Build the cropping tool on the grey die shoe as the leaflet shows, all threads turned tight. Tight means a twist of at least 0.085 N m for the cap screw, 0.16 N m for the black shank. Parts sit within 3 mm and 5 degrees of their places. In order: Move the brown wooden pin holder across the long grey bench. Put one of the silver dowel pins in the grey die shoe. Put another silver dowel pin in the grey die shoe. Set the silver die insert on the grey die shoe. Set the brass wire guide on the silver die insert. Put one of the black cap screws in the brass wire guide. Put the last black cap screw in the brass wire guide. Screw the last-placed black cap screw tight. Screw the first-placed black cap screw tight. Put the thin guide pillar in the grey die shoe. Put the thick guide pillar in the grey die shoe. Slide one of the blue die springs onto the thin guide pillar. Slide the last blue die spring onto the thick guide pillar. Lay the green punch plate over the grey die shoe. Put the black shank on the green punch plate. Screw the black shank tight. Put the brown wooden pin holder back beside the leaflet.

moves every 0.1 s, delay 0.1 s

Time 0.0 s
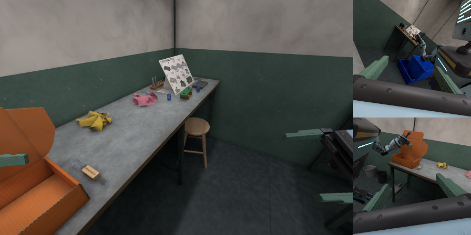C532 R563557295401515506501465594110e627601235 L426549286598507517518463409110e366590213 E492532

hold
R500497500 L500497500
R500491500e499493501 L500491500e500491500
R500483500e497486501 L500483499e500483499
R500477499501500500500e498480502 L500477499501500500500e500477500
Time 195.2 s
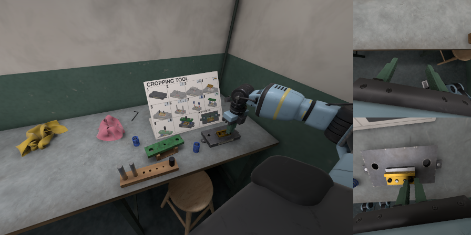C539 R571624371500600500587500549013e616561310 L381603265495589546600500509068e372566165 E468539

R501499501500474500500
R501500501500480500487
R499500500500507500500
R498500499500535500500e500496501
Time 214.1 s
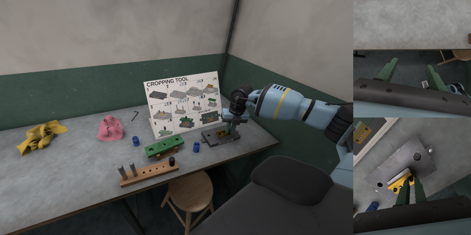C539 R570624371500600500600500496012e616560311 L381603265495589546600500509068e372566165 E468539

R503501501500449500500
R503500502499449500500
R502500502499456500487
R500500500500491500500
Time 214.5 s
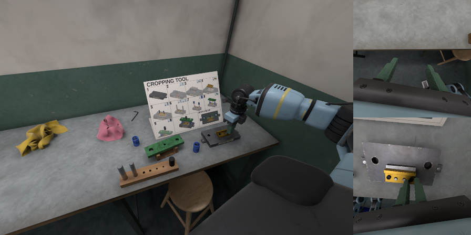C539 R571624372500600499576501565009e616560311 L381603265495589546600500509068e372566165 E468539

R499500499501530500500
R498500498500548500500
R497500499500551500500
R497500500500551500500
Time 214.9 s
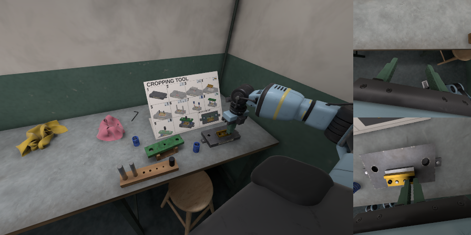C539 R571624371500600499598500520007e616561311 L381603265495589546600500509068e372566165 E468539

R497500500500544500510
R500500500500508500505
R502500500500470500500e501495500
R503500501500452500500
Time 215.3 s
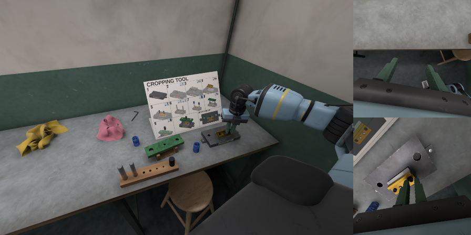C539 R570624371500600499600500496012e616561311 L381603265495589546600500509068e372566165 E468539

R503500501500449500500
R503501501500449500500
R502500502500456501487
R500500500500492500500
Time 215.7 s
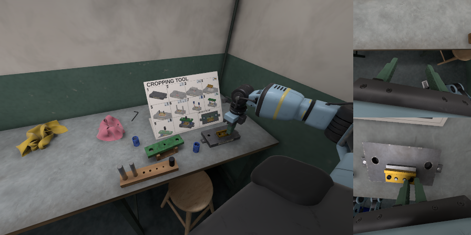C539 R572625372500600500571501570009e616560311 L381603265495589546600500509068e372566165 E468539

R498500499500530500500
R497500499500547500500
R497500499500551500500
R497500500500551500500
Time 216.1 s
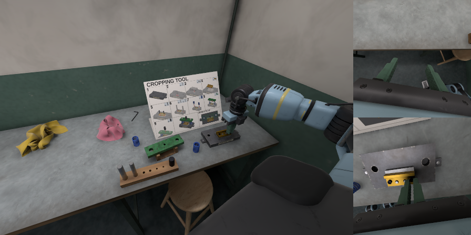C539 R571625371500600499598500520007e616561311 L381603265495589546600500509068e372566165 E468539

R497500500500544500510
R500500500500509500505
R502500500500470500500
R503500501500452500500
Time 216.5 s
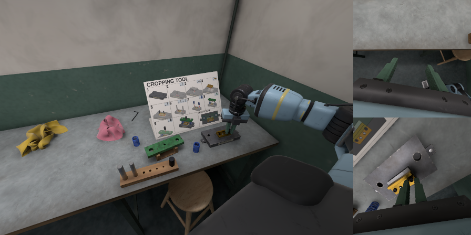C539 R570625371500600499600500505012e616561311 L381603265495589546600500509068e372566165 E468539

R503500501500449500500
R503500501500449500500
R502500502500456500487e501496500
R500500501500491500500
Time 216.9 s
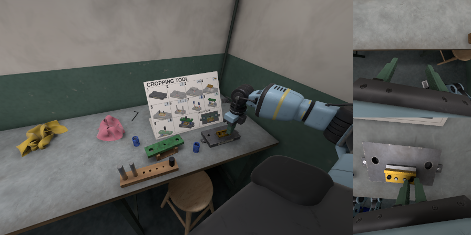C539 R571625372500600500576500565009e616561311 L381603265495589546600500509068e372566165 E468539

R498500499500530500500
R497500498500548500500
R497500499500551500500
R497500499500551500500
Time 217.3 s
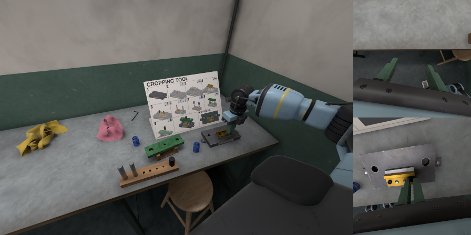C539 R571624371500600499598500520007e616560311 L381603265495589546600500509068e372566165 E468539

R497500500501548500500
R498500500500530500500
hold
hold
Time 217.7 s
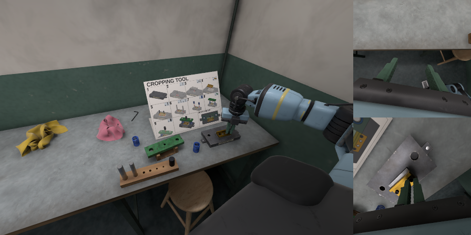C539 R570624371500600500597500475007e616561311 L381603265495589546600500509068e372566165 E468539

R500500500500500500500
hold
R500500500500497500510
R501500500500479500505
R502500500500459500500
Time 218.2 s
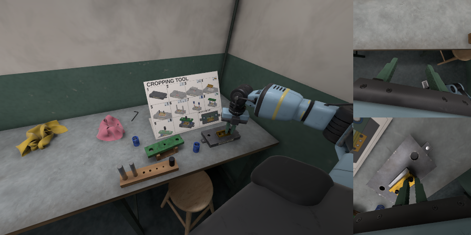C539 R570624371500600499598500480017e616561311 L381603265495589546600500509068e372566165 E468539

R503500500500450500500
R504500501500449500500
R503500502500449500500
R502500502500457500487
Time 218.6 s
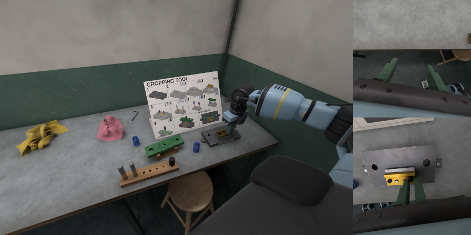C539 R571624372500600500581500559012e616561311 L381603265495589546600500509068e372566165 E468539

R500500500500492500500e500496501
R499500499500530500500
R498500498500547500500
R497500499500551500500
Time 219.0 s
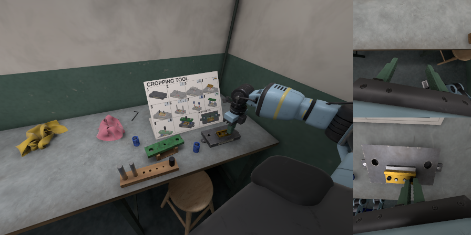C539 R571624371500600500592500538007e616560311 L381603265495589546600500509068e372566165 E468539

R497500499500551500500
R497500500500544500510
R500500500500508500505
R502500500500470500500
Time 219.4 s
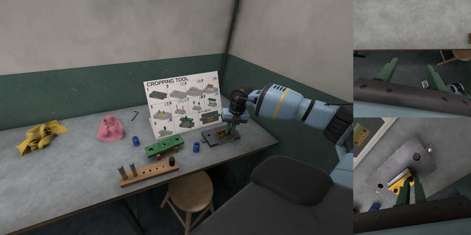C539 R570624371500600500599500489015e616560311 L381603265495589546600500509068e372566165 E468539

R503500500500453500500
R503500501500450500500
R503500502500449500500
R502500502500456500487
